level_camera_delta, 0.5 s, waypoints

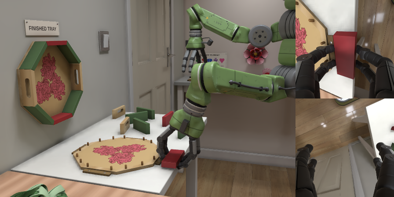R 225 148 1445, 0 100 0, -65 0 -76, 126, tips 18 -74 147, 18 74 147, -18 74 147, -18 -74 147. L 65 337 812, -35 93 15, 85 38 -37, 37, tips 18 26 146, 18 -27 146, -18 -25 146, -18 28 146. Base. Camera 351, 0 20 98, 100 2 0

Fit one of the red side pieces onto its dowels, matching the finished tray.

R500500500500500500500 L498493500491500480463t500488498i500516497m500515497r500484497 B500500500
